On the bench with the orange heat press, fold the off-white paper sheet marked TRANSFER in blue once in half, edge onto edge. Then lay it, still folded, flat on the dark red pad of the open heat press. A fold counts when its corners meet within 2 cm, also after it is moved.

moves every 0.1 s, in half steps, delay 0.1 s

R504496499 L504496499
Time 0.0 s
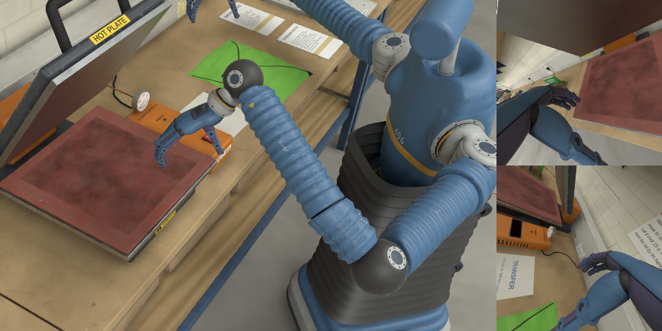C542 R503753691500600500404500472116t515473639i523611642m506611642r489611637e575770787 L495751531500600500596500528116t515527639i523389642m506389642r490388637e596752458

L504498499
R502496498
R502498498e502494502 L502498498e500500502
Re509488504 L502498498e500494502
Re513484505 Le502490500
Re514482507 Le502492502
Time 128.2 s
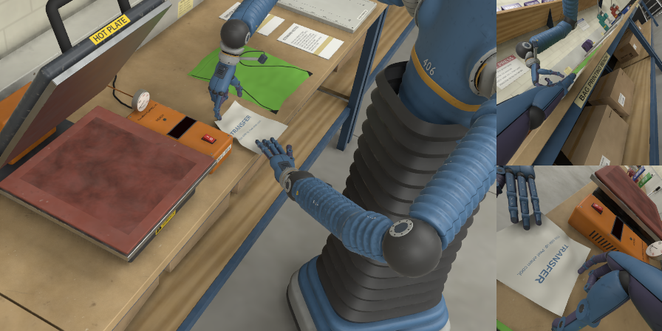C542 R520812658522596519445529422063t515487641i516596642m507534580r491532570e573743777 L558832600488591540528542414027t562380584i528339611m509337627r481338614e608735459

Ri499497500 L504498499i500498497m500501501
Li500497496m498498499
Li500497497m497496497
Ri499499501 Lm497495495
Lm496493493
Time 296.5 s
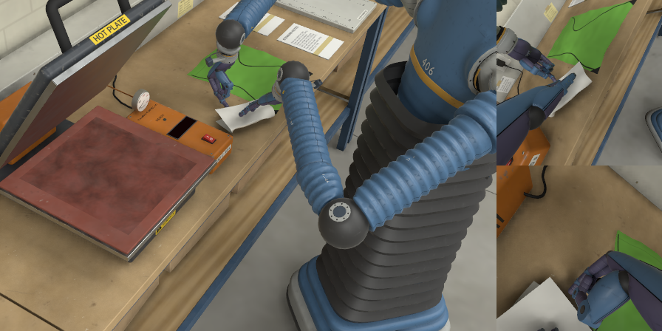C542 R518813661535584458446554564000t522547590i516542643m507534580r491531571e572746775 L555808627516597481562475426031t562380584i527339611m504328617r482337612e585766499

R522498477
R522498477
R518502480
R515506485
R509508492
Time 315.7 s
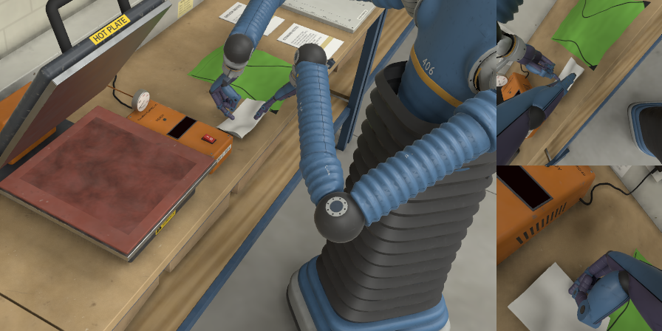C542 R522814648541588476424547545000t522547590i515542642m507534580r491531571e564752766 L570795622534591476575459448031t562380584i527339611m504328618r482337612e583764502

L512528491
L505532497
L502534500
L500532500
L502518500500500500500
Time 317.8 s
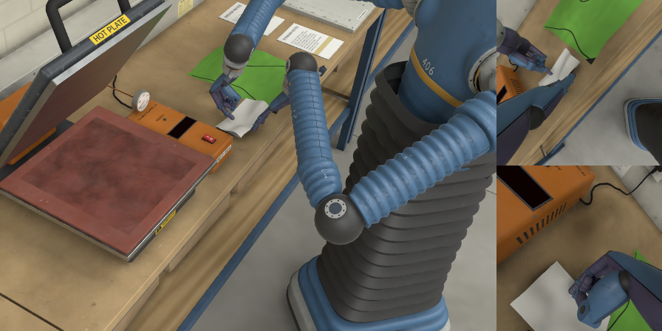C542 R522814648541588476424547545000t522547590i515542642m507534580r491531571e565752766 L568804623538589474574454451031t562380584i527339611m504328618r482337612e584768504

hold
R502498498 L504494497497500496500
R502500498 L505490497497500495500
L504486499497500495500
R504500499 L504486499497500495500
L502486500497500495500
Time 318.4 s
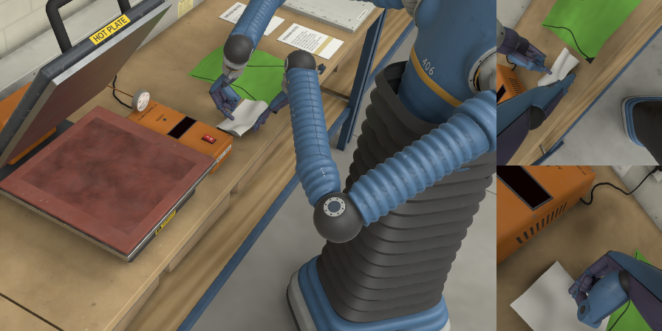C542 R522815648541588476424547545000t522547590i515542642m507534580r491531571e565752766 L568802623541587472572450452031t562380584i527339611m504328618r482337612e582767506

L502488500497500496500
L500488500497500496500
L500490500497500496500
R502496498 L498492500
L496496503
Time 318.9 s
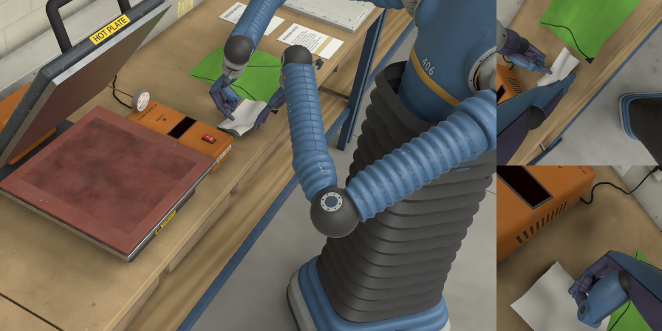C542 R522815648541588476424547545000t522547590i515542642m507534580r491531571e565752766 L568800623544584470570446453031t562380584i527339611m504328618r482337612e581766507

L496498503
L496498503
L496496503
L496496503
hold
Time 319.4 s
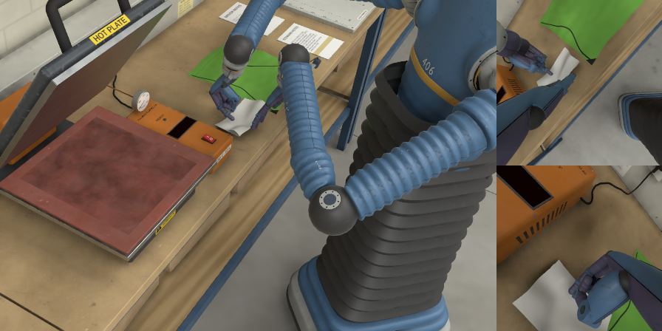C542 R522815648541588476424547545000t522547590i515542642m507534580r491531571e564752766 L566800624545584470570446453031t562380584i527339611m504328618r482337612e580765509

hold
hold
L500498500e492484500
L498498500e487472499
L496496501e485470499
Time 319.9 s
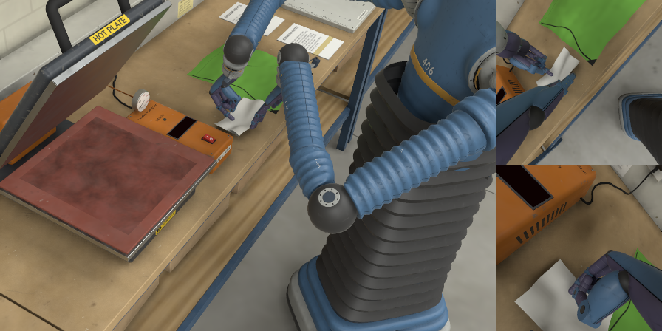C542 R522815648541588476424547545000t522547590i515542642m507534580r491531571e565752766 L566800624544584470570446453031t562380584i527339611m504328618r482337612e579762508

L498496502e488474501
L496496503e490484502
L496496503
hold
hold
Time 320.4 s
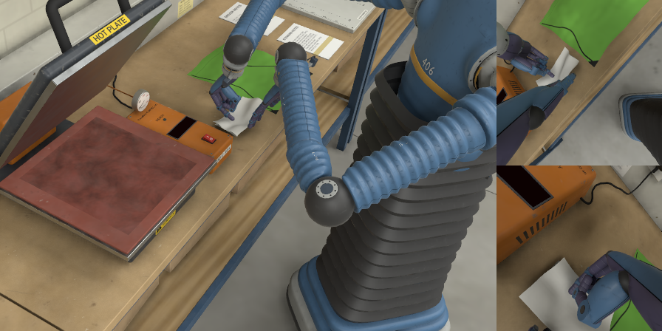C542 R522815648541588476424547545000t522547590i515542642m507534580r491531571e564752766 L564800625545584470570446453031t562380584i527339611m504328618r482337612e577758508

hold
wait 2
L505496497
L509496494
L511498494
L511498494
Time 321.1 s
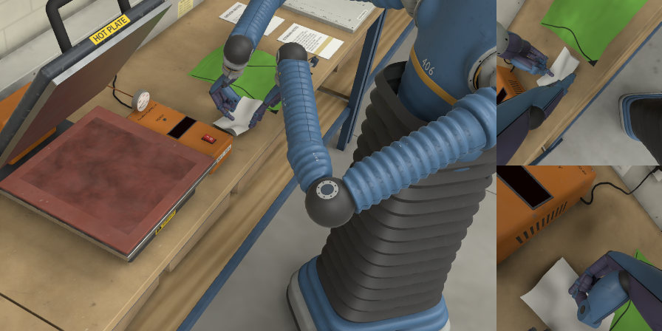C542 R522815648541588476424547545000t522547590i515542642m507534580r491531571e564752766 L566800624544584470570446453031t562380584i527339611m504328618r482337612e577759508

R502492500
R502488500 L505496497
R502488500
R504488497
R502484498
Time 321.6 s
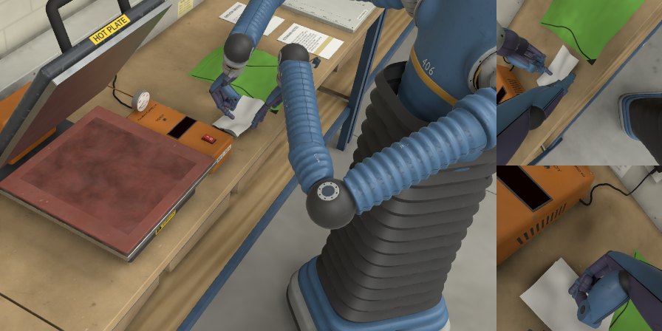C542 R522814648541588476424547545000t522547590i515542642m507534580r491531571e564752766 L566800624544584470570446453031t562380584i527339611m504328618r482337612e578759507

R502482500
R502480500
R500480500
R500480500
R500480500
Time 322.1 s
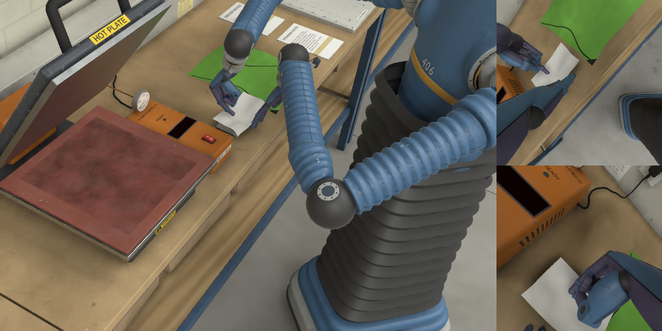C542 R522810649540588476424547545000t522547590i515542642m507534580r491531571e564751766 L566800624545584470570446453031t562380584i527339611m504328618r482337612e578759507

R502484500
hold
hold
hold
R502484498500500498500
R500470500497500496500
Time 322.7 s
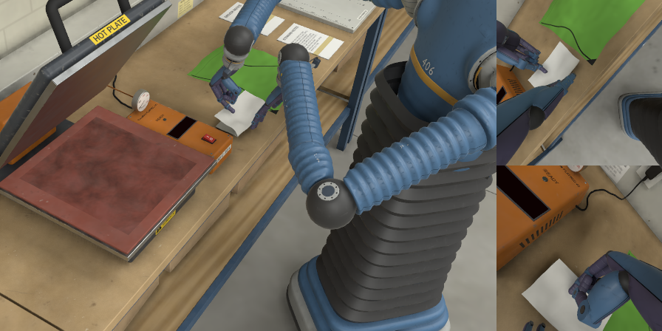C542 R522808649541588476424547545000t522547590i515542642m507534580r491531571e564750766 L566800624545584470570446453031t562380584i527339611m504328618r482337612e578759507

R498464500497500495500e497482505
R498464502497500495500
R495462505497500495500
R490464510497500495500
R479466517
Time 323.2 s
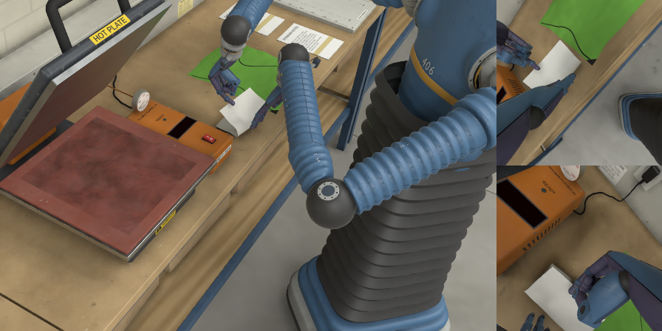C542 R521800649544586473426552544000t522547590i515542642m507534580r491531571e563746767 L566800624545584470570446453031t562380584i527339611m504328618r482337612e578759507

R472472522499500496500
R464492532
R457512538
R456522542
R457520540
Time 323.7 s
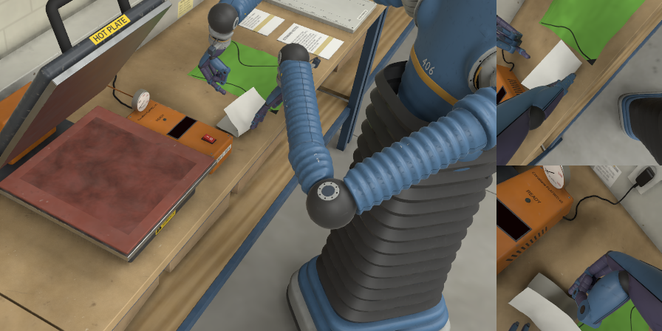C542 R511797658547584473428554543000t522547590i515542642m507534580r491531571e565743770 L566800624545584470570446453031t562380584i527339611m504328618r482337612e578759507

R474512524
hold
hold
hold
R502496500
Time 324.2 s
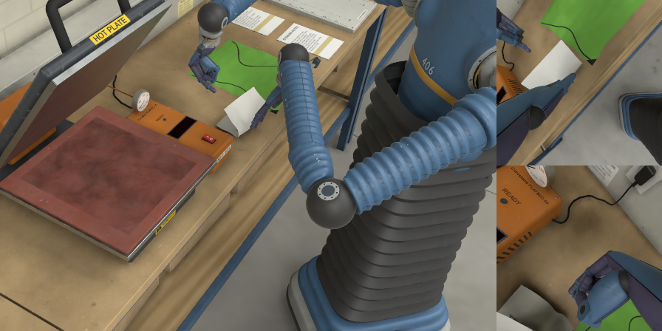C542 R506800662547584473428554543000t522547590i515542642m507534580r491531571e566743771 L566800624545584470570446453031t562380584i527339611m504328618r482337612e578759507

R502496500
L504496499502500502500
R504502497 L512486491508504511500
R504510497 L519476486515508521500
R504512497 L512474491518508527500
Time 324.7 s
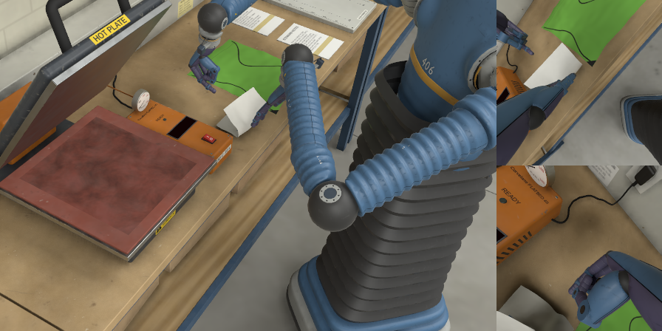C542 R506801662547584473428554543000t522547590i515542642m507534580r491531571e566743771 L568798623537589474573455448031t562380584i527339611m504328618r482337612e580758502

R502510498 L497480505520508526500
R502506500 L483490516517508521500
L477500519512506516500
L475506519506504509500
L477510519
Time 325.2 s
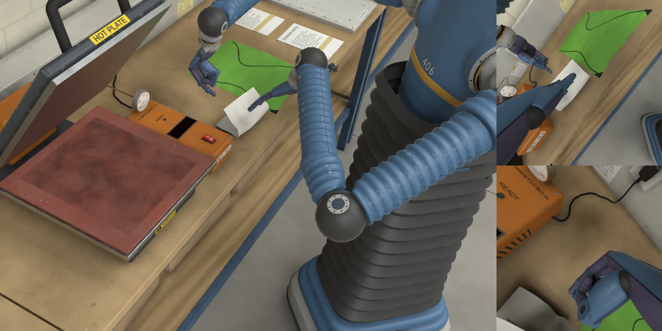C542 R506803662547584473428554543000t522547590i515542642m507534580r491531571e566744771 L562797627520597484575474439031t562380584i527339611m504328618r482337612e582760500

L481512514
L484512512
L488512509
L489512506
L493514504
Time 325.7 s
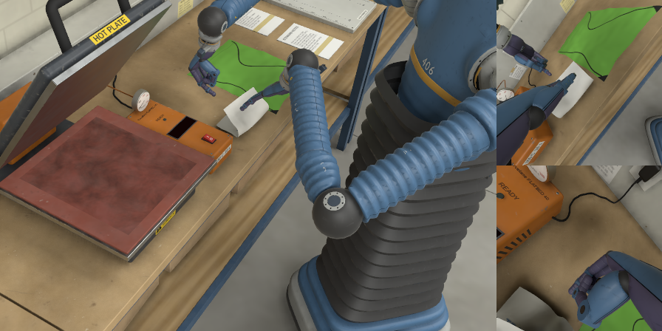C542 R506803662547584473428554543000t522547590i515542642m507534580r491531571e566744771 L558801630520597484575475439031t562380584i527339611m504328618r482337612e581762503

L495514503
L495514503
L495514503
L496514503
L498512502
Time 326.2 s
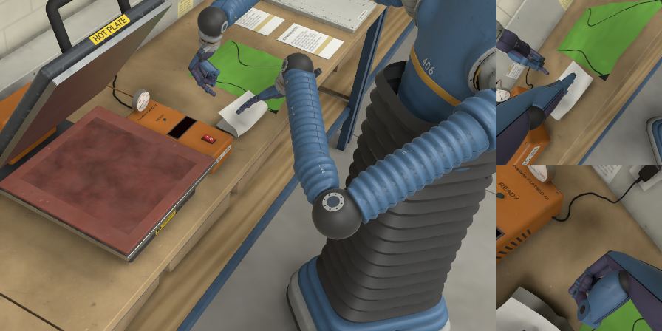C542 R506803662547584473428554543000t522547590i515542642m507534580r491531571e566744771 L556806632520597484575474439031t562380584i527339611m504328618r482337612e582764504

L498512500
L498512500
hold
hold
hold
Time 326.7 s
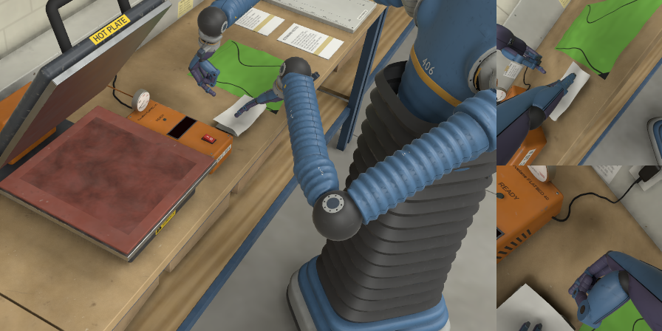C542 R506803662547584473428554543000t522547590i515542642m507534580r491531571e566744771 L555809632520597484575475439031t562380584i527339611m504328618r482337612e582765504

hold
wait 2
R517506474501500506500
R531514451504500509500
R536518439506500511500
R533516444506500511500
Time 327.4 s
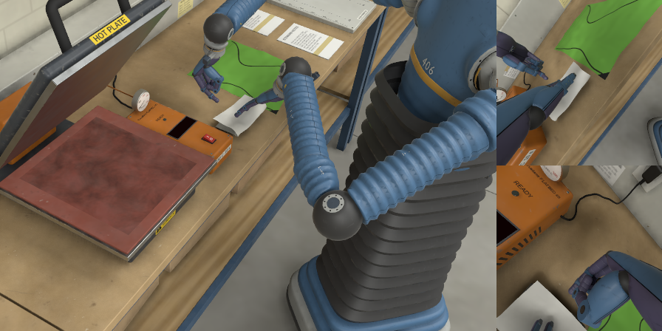C542 R511806654542587475425549545000t522547590i515542642m507534580r491531571e564747767 L555809632520597484575475439031t562380584i527339611m504328618r482337612e582765504

R528518459506500511500
R518518478506500509500
R510516490
R507514494500500502500
R504512497500500502500
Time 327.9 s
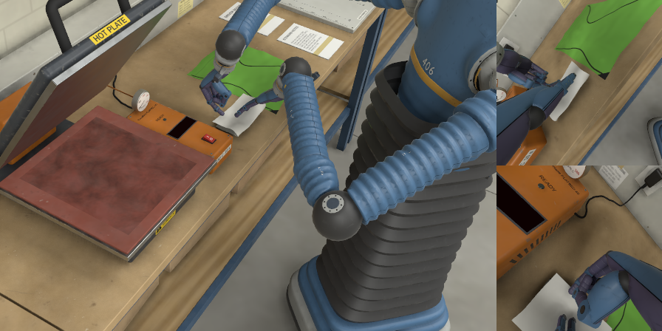C542 R514812648537590478422543546000t522547590i515542642m507534580r491531571e562751763 L555809632520597484575475439031t562380584i527339611m504328618r482337612e582765505

R504510499
R504508499
R502508500
R502508498
R502508498
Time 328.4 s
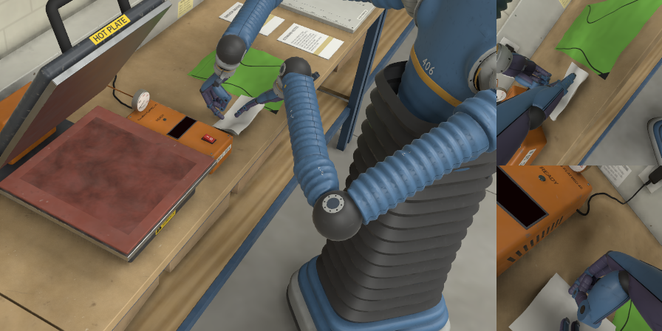C542 R514815648536591478422542546000t522547590i515542642m507534580r491531571e562752763 L555808632520597484575475439031t562380584i527339611m504328618r482337612e582765505

hold
hold
hold
Ri499502502 L504482497e492488502
Ri499503502 L505468495500500498500
R504498499 L505460493497500496500
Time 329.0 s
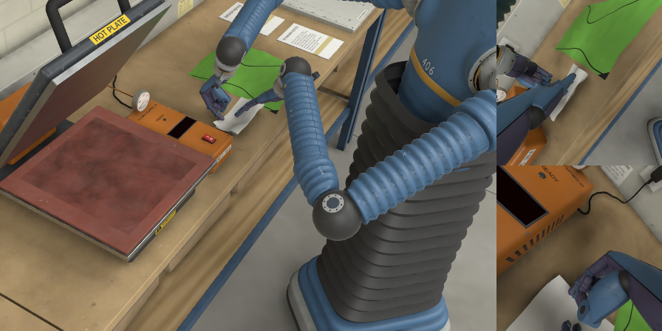C542 R514816648536591478422542546000t522547590i516540641m507534580r491531571e562753763 L555806632520597484575475439031t562380584i527339611m504328618r482337612e581763504

L506460491497498496500
Ri499504502 L513460485494498493500
Ri499505502 L521460475491498488500
L530460465488496484500
Ri499506502 L535464460486494481500
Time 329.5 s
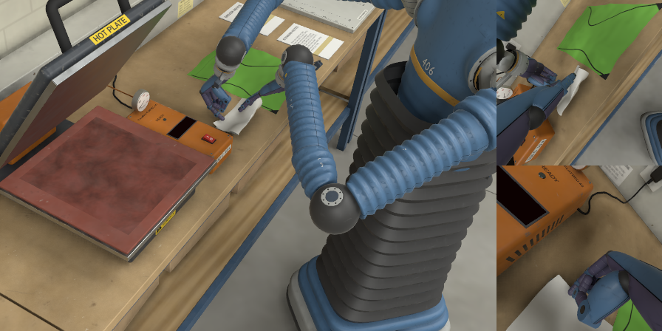C542 R514816648536591478422542546000t522547590i516540642m507534580r491531571e562753763 L558797627527594479574466442031t562380584i527339611m504328618r482337612e579757503

L536472458483494479500
Ri499506502 L531484463484496481500
Ri499506502 L517504476489498486500
L504524491494500491500
Ri499507503 L498534498497500495500
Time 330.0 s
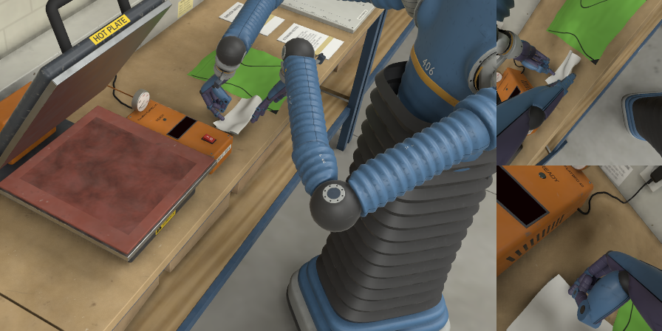C542 R514816648536591478422542546000t522547590i516541641m507534580r491531571e562753763 L566793618542586469569448450031t562380584i527339611m504328618r482337612e579756502

L496532501
L498518500
L502504498500500500500e498496502
Ri498508503
hold
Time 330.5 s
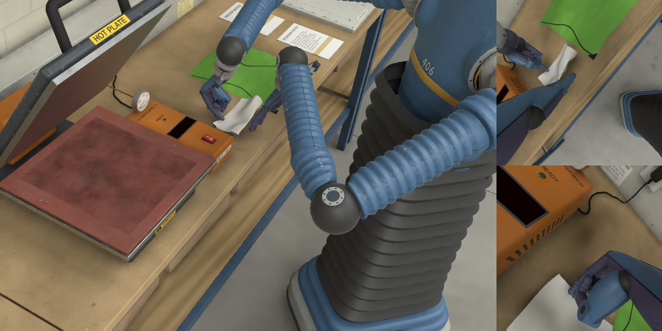C542 R514816648536591478422542546000t522547590i516541642m507534580r491531571e562752763 L565799618544584468568446451031t562380584i527339611m504328618r482337612e579757502

L502498500
L501496506500494500500
Ri498508503 L501494512500490500500
L499494515500488500500
L499494515500488502500
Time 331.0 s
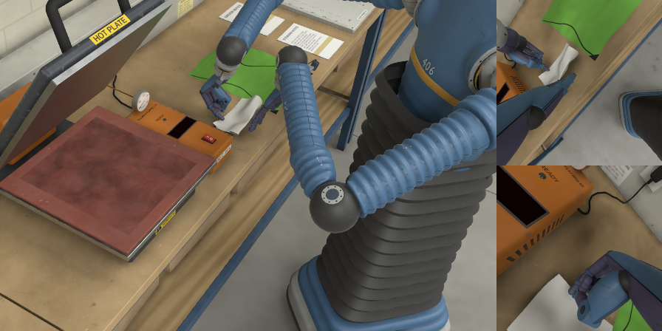C542 R514816648536591478422542546000t522547590i516541642m507534580r491531571e562752763 L565799620545584470570446453031t562380584i527339611m504328618r482337612e579757503

Ri498509503 L499494515500488502500
L501494514500488500500
Ri498509504 L498494511
L497496507
Ri498509504 L495496503
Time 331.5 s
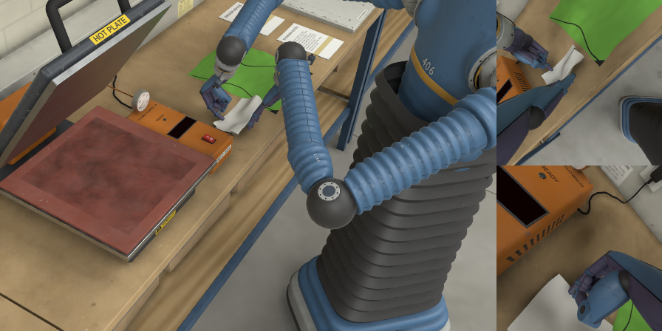C542 R514816648536591478422542546000t522547590i516541642m507534580r491531571e562752763 L564798624547584474574446460031t562380584i527339611m504328618r482337612e577758507

L496496503
L496496503
L496496503
Ri498510503 L496496503
L496498503
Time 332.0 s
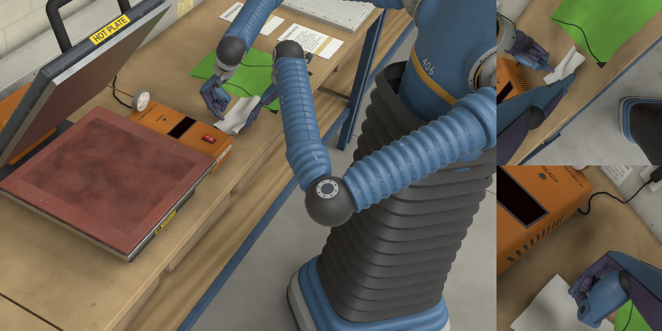C542 R514816648536591478422542546000t522547590i515541642m507534580r491531571e562752763 L562798625547584474574446460031t562380584i527339611m504328618r482337612e576758509

L498498500500498500500
hold
Ri498510504 Lm499499499
Lm500500499
hold
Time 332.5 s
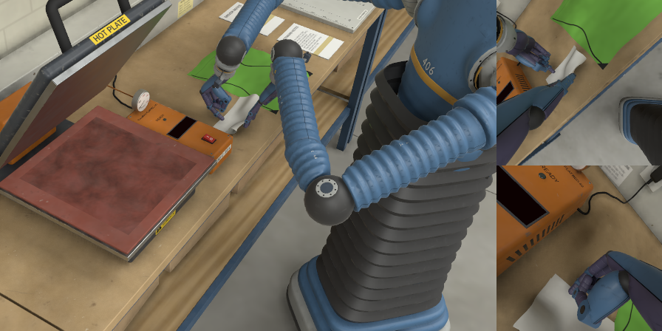C542 R514816648536591478422542546000t522547590i515542642m507534580r491531571e562752763 L562798626548584475575446461031t562380584i527339611m504328617r482337612e576758509

hold
hold
L505496497
L511494496
L515494495
L515494495
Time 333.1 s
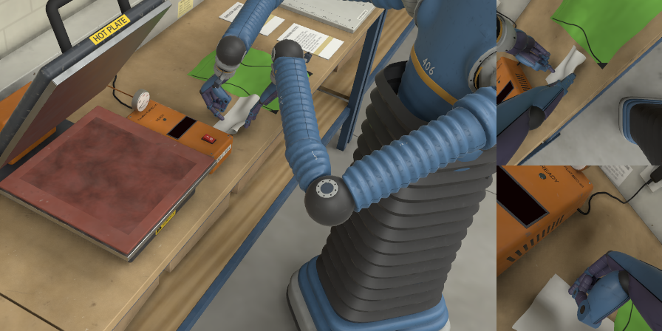C542 R514816648536591478422542546000t522547590i515542642m507534580r491531571e562752763 L563798625548584475575446461031t562380584i527339611m504328617r482337612e577758508

L510490498
L506488501
Ri498510504 L503488504
L501490504
L498494502
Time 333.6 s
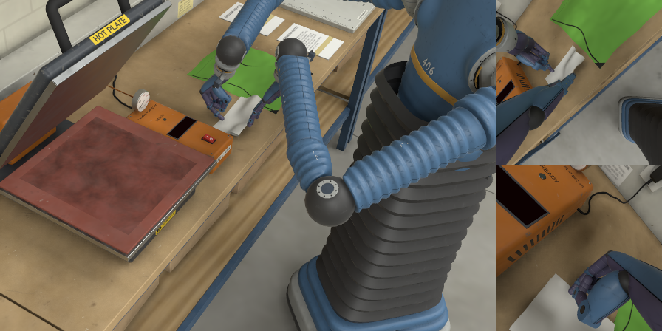C542 R514816648536591478422542546000t522547590i515542642m507534580r491531571e562752763 L564796625548584475575446461031t562380584i527339611m504328617r482337612e576757509

L498498500
L498500500
L496498503
L496498503
L498500500
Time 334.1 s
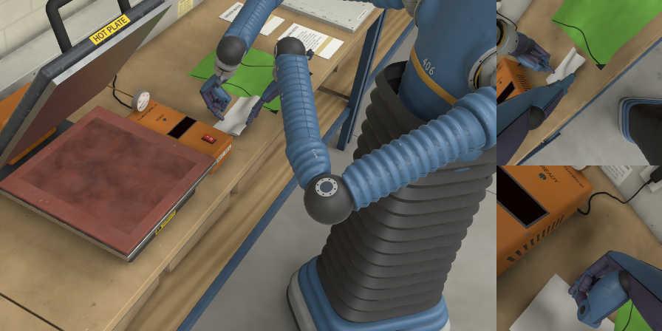C542 R514816648536591478422542546000t522547590i515542642m507534580r491531571e562752763 L563796626548584475575446461031t562380584i527339611m504328617r482337612e576757510

L500500500
L498500500
L498498502
L498498500
L500498500
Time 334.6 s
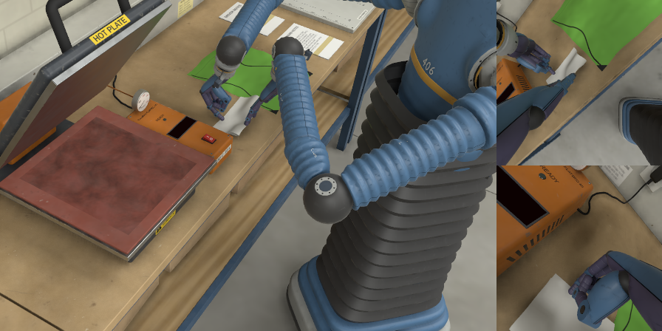C542 R514816648536591478422542546000t522547590i515542642m507534580r491531571e562752763 L562797627548584475575446461031t562380584i527339611m504328617r482337612e576758510

hold
hold
L505494497
L507490494
L511488494500502502500
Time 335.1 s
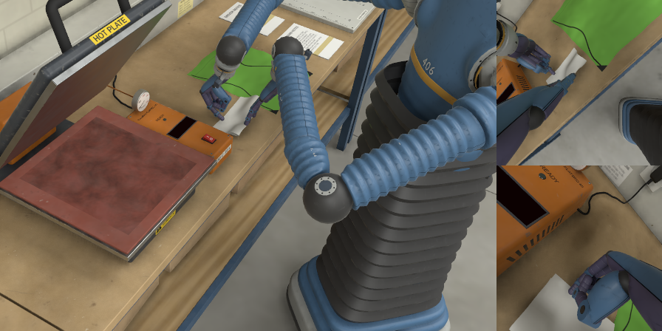C542 R514816648536591478422542546000t522547590i515542642m507534580r491531571e562752763 L562796627548584475575446461031t562380584i527339611m504328617r482337612e576757510

L514490491501502504500
L518496486503504505500
R502500500 L521502481506508509500
R502496500 L522506479506510511500
R504492499 L522506479506510511500
